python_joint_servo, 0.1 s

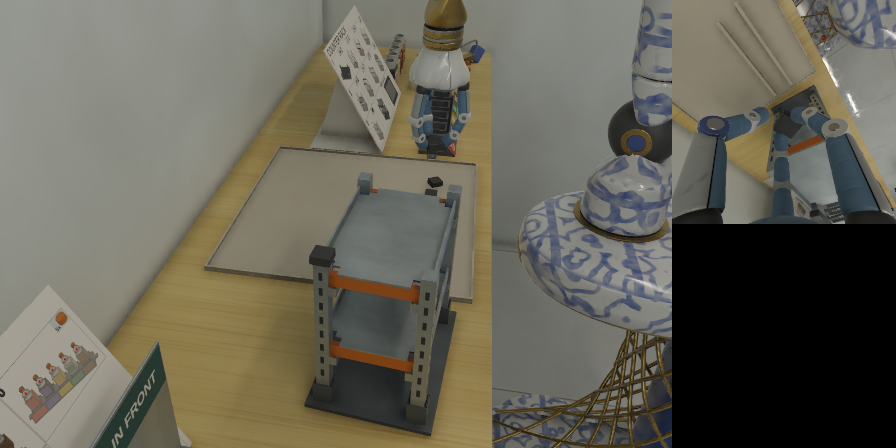R joints 24 0 39 111 0 69 -99, 401 89 302, 0 -1 -100, -41 91 -1, 30, tips 0 -28 147, 18 7 150, -20 7 150. Torso joints 588. Base. Camera 365 1041 749, 17 -82 -55, -98 -20 0
arm.servo_j([0.422, 0.000, 0.682, 1.936, -0.007, 1.203, -1.731])
arm.gripper.move(0.030)
arm.move_thumb(0.000, -0.028, 0.147)
arm.move_index(0.018, 0.007, 0.150)
arm.move_middle(-0.020, 0.007, 0.150)
torso.move(0.588)
base.move(0.000, 0.000, 0.000)

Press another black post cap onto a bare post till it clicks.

arm.servo_j([0.321, 0.057, 0.755, 1.889, -0.041, 1.212, -1.477])
arm.gripper.move(0.015)
arm.move_index(0.003, 0.005, 0.145)
arm.move_middle(-0.005, 0.005, 0.145)
